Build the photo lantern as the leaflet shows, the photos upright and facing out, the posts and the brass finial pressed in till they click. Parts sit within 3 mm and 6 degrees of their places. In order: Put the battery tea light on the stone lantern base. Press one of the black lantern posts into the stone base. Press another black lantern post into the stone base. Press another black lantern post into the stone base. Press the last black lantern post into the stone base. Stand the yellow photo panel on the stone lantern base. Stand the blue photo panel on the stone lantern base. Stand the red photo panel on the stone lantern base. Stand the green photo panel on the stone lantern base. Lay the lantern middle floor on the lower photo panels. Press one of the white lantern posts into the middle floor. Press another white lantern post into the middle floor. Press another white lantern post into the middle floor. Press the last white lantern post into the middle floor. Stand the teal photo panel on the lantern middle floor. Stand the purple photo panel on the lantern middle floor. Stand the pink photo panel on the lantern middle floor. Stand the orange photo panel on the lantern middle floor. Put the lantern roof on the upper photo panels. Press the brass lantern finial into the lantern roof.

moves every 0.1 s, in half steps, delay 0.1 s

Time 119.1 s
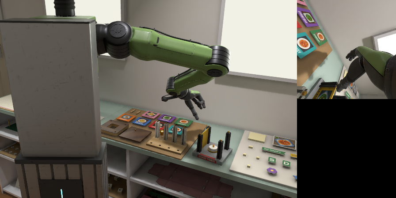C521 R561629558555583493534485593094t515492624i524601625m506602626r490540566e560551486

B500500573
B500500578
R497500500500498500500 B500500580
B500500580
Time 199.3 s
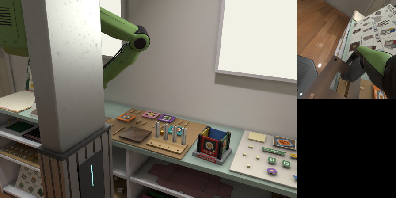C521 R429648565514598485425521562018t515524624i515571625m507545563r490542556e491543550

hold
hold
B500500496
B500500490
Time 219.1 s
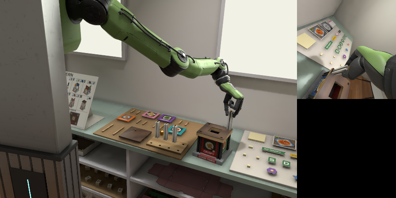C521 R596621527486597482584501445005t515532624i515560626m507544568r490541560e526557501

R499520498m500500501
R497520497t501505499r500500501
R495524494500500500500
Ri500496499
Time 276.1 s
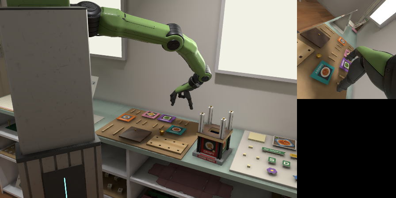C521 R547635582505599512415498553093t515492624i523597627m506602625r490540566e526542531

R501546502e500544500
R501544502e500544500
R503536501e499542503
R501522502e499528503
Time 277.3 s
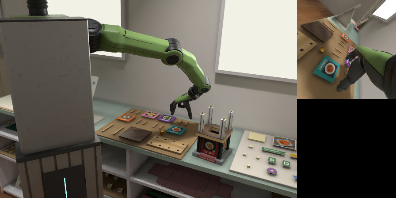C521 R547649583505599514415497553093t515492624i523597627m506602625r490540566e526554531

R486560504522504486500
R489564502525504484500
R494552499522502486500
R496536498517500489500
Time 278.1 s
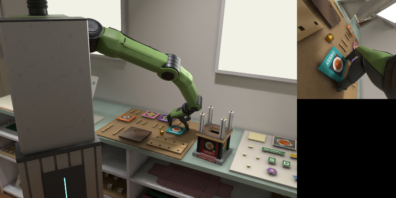C521 R545665584519591536416496554093t515492624i523597627m506602625r490540566e524568521

hold
hold
hold
R498496501t500506501i500503499m500496500
Rt500514501i500495499m500488500
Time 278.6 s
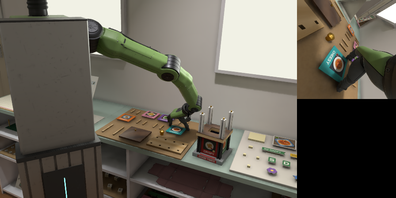C521 R545664584519591536416496554092t515493624i523597627m506601625r490540566e524568521

hold
Rt500503500i501498499m500501500
Ri500504500m500503500r500500499
Rt501501501i500502501r500500497
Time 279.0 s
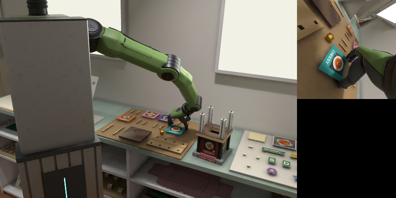C521 R545664584519591536416496554082t514499624i524598625m506594626r490540566e524568521

Rt501505501i499499501m500496500
Rt500506500r500500497
Rt500505500r500500497
hold
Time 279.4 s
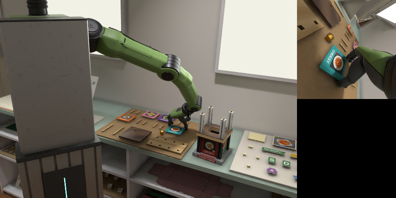C521 R545664584519591536416496554079t515502625i523600626m506592626r490540562e524568521

Ri500496500m500499500r500501498
Rr500501498
hold
Rt500504500i500496501m500499500r500501499
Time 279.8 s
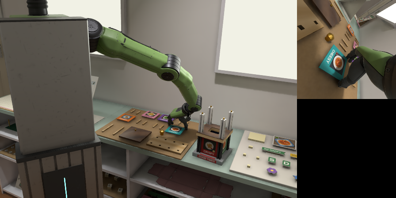C521 R545664584519591536416496554079t515502625i524600625m506591626r490541560e524568521

hold
hold
R498486501493500504500
R498474504487500506500
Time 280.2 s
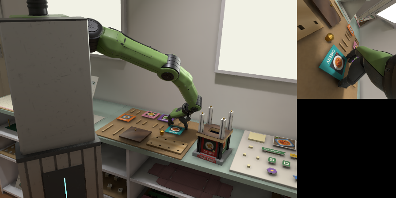C521 R545663584518592534416496554078t514502625i524600626m506591626r490542559e524566522

R494466516485498507500
R483466532486498504500
R461466561488498500500t501505501i500495501m500499500
R438470585492498495500
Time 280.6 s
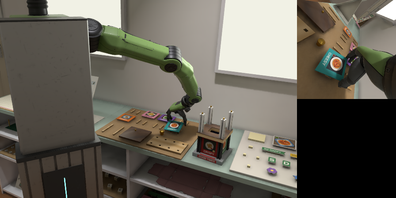C521 R542657588515595526416499554078t514502625i524600626m506590626r490542559e526560527

R422474597496504491500
R415478593499510487500
R417484575500516486500
R423490554502522484500
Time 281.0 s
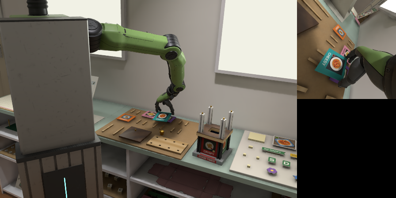C521 R524652609525594521420508559078t515502625i524599626m506590626r490542559e524548542

R431494533503526486500
R437494517506526487500
R442496499509526487500
R445494485509526487500
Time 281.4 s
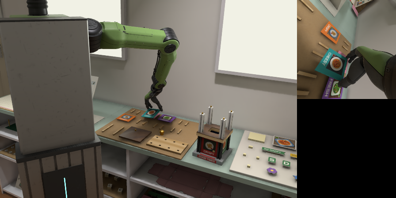C521 R510651613539590519434513574078t515502625i524599626m506590626r490542559e522544547

R447492470506524487500
R450490456506522487500
R451488439505520485500
R453482423502520484500
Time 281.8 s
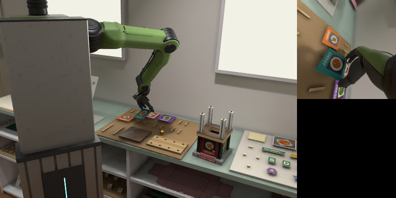C521 R501649606549586515447515583078t515502625i524599626m506590626r490542559e522544546

R455478408499518487500
R457476399497516488500
R465478413495514492500
R478482433497510495500
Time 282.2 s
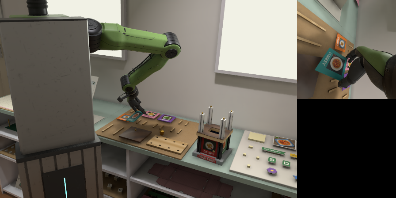C521 R491644584558581507461521590078t515502625i524599626m506590626r490542559e525550539

R491492463
R499498487499502498500
hold
hold
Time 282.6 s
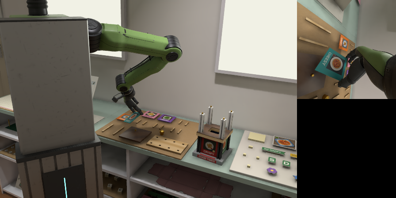C521 R490642580560580504463523590078t515502625i524599626m506590626r490542559e525551537

hold
Rt502505500i499495501
R500502500
hold
hold
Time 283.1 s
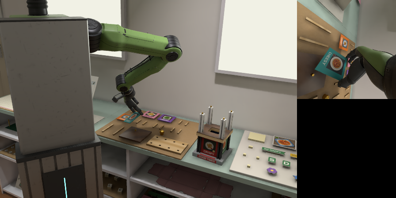C521 R490643580560580504464523590078t516502625i524599626m506590626r490542559e525552536

hold
B500500498
B500500491
Rt499505500 B500500480
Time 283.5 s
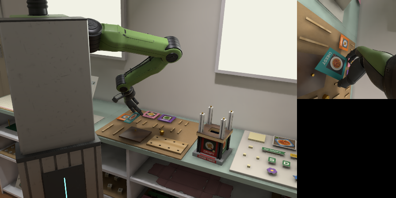C521 R490643580560580504464523590078t516502625i524599626m506590626r490542559e525552535

R502500499 B500500468
R502500499500500500500 B500500458
R500500497 B500500449
R500500497 B500500442
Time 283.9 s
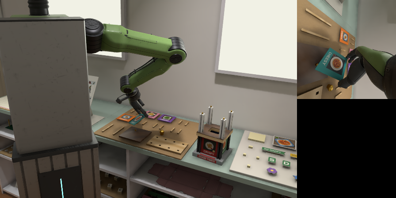C521 R500643571560580498473523594078t515502624i524599626m506590626r490542559e532552522

B500500434
B500500428
B500500424
B500500421
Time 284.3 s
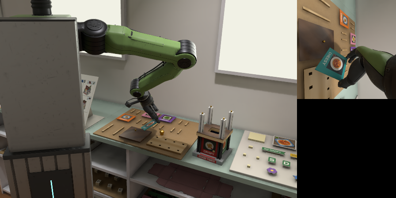C521 R518643552558580485492523597078t515502624i524599626m506590626r490542559e539551497

B500500419
B500500418
B500500420
B500500422
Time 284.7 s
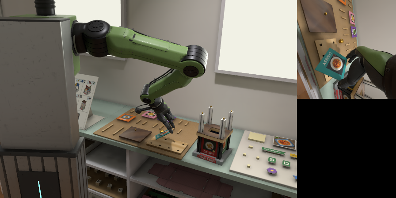C521 R533643525553580472516523596078t515502624i524599626m506590626r490542559e541551467

B500500427
B500500432
B500500439
B500500447
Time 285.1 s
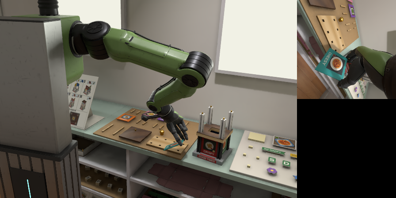C521 R541643499546580461536523590078t515502624i524599626m506590626r490542559e536551441

B500500456
B500500466
B500500476
R500500502 B500500486
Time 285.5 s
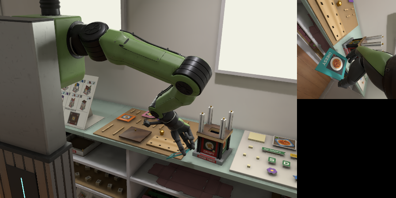C521 R543643485541580456546523586078t515502624i524599626m506590626r490542559e533551430

hold
hold
hold
R524490498499506492500 B500500500
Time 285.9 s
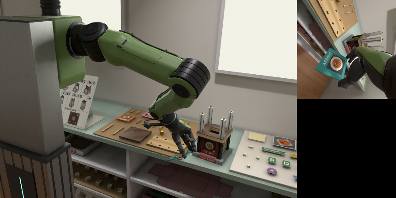C521 R543643482540580455548523585078t515502624i524599626m506590626r490542559e531552427

R553480493498514482500
R583468490497522472500
R604460488497526466500
R614450489498526464500
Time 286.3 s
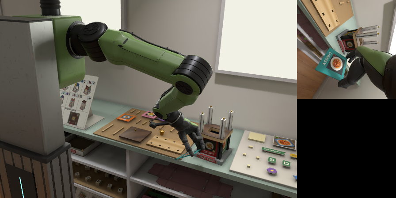C521 R557638480546573449561516578078t515502624i524599626m506590626r490542559e534550431

R615442495500524464500
R614436503501518466500
R611432515501510470500
R599430538500496476500
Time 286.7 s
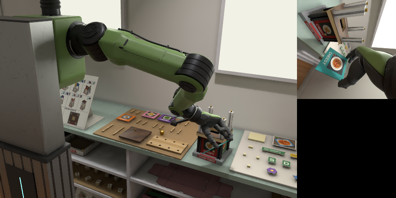C521 R581626479554560441574499567078t515502624i524599626m506590626r490542559e536548435

R580430560500482484500
R555438572499476492500
R529450569500476496500
R499464550500484498500
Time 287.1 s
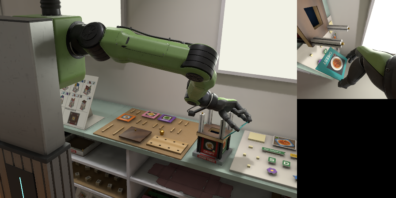C521 R597612492566554448566492575078t515502624i524599626m506590626r490542559e539543439

R477472534
R469474525500498498500
R470468521498500496500
R466466523498500498500
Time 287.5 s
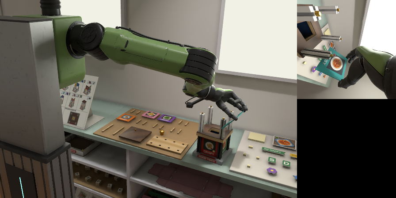C521 R593606499569553452561491578078t515502624i524599626m506590626r490542559e538547438

R461468526
R459472528502500502500
R459478528504500504500
R457484530505500507500
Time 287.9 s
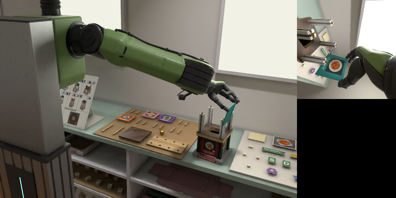C521 R584599505569554452562491578078t515502624i524599626m506590626r490542559e535558437

R454488534507500509500
R454488538507500511500
R460486542509500513500
R468482559511500515500
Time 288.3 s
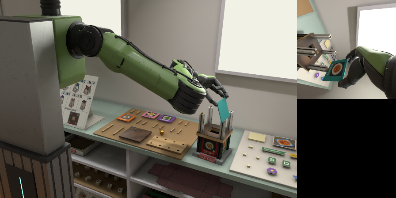C521 R575597513564562455562492578078t515502624i524599626m506590626r490542559e530576443

R476478576514500518500
R481484572512500517500
R482492555511498515500
R489498529
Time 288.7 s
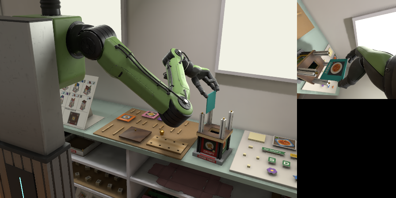C521 R569594527556573461563493577078t515502624i524599626m506590626r490542559e524591462

hold
hold
hold
hold
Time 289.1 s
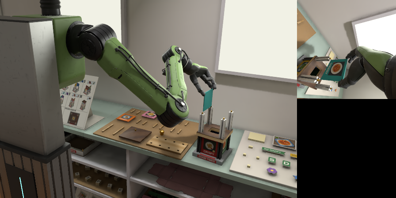C521 R568594529554575463563493578078t515502624i524599626m506590626r490542559e524592464

R496500502502498498500
R494502501502494496500
R496504500502494496500t500506500i500495500m500499499
R498506500
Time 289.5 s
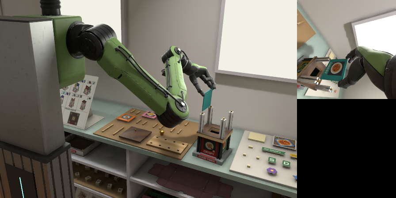C521 R568594530556575464561492579078t515502624i524599626m506590626r490542559e524592462

hold
hold
R500500500
hold
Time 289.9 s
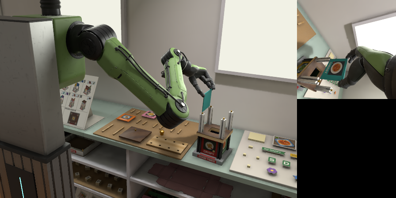C521 R567595530557575466560491579077t515502624i524600625m506589625r490542559e524592461

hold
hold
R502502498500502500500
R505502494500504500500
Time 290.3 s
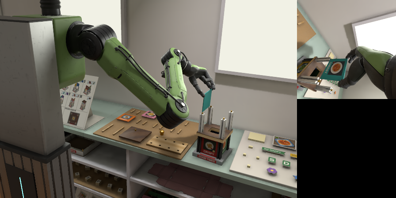C521 R568595530557575466560491579077t515502624i524600625m506589625r490542559e524592461

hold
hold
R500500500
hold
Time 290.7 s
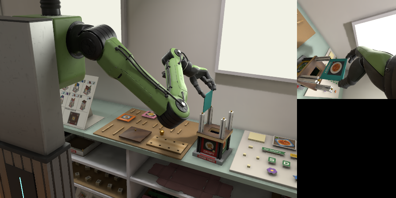C521 R568595529556575465561491578077t515502624i524600625m506589625r490542559e524591460

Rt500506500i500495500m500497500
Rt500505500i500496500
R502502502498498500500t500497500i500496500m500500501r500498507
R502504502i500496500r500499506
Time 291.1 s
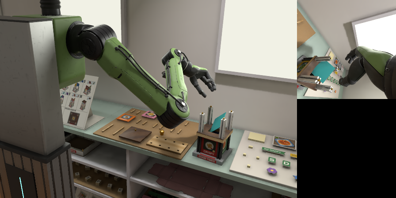C521 R568595529556575465561491578064t515510624i524592625m506586625r490542559e524591460

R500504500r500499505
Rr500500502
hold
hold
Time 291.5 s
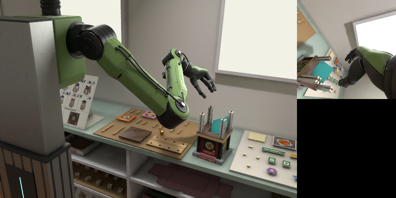C521 R569596529557574465561491579068t515505624i524588625m506588626r490540566e524591460

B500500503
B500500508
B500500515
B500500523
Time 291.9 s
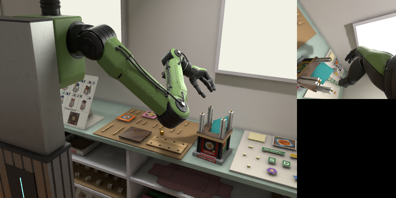C521 R567596532557574466559491580068t515505624i524588625m506588626r490540566e524591462

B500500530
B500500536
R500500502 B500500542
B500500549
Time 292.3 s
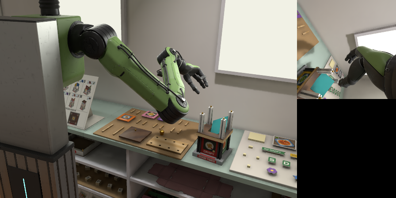C521 R562596545560574471552491585068t515505624i524588625m506588626r490540566e525591470

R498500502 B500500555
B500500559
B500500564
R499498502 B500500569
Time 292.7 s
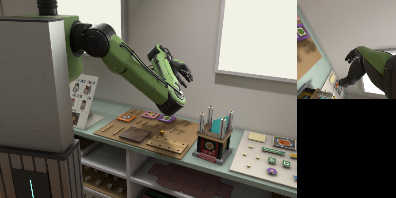C521 R546596572564575483535491593068t515505624i524588625m506588626r490540566e523592493

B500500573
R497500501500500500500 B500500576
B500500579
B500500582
